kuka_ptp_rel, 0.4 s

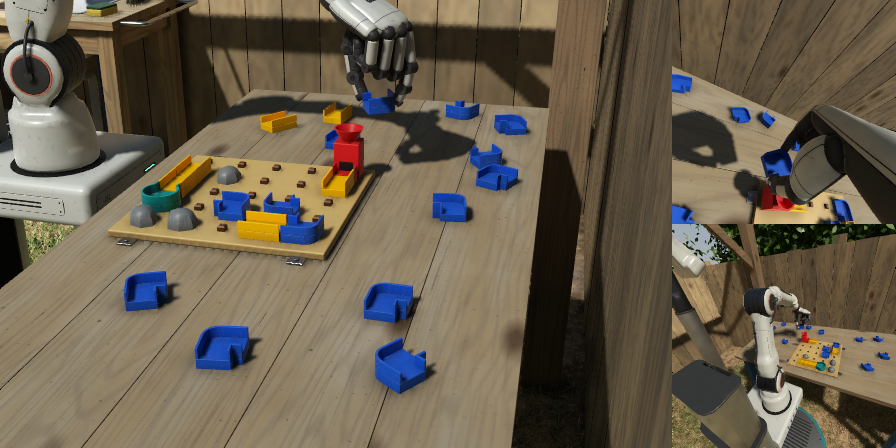R joints -11 4 109 -37 40 34, 651 80 148, 2 2 -100, 97 -26 2, 28, tips 21 32 176, 21 100 178, 9 62 94, -14 57 83, -30 58 76. Torso joints 388. Base. Camera 971 -1283 545, -26 87 -42, 96 28 -1

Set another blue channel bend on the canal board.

PTP_REL {A1 2.87, A2 -10.34, A3 10.54, A4 -10.78, A5 8.60, A6 16.03}
GRIP(13.4)
SET_middle({middle_x 0.0, middle_y 2.1, middle_z -2.7})
SET_ring({ring_x -1.1, ring_y 2.0, ring_z -2.2})
SET_little({little_x -0.5, little_y 1.0, little_z -2.0})
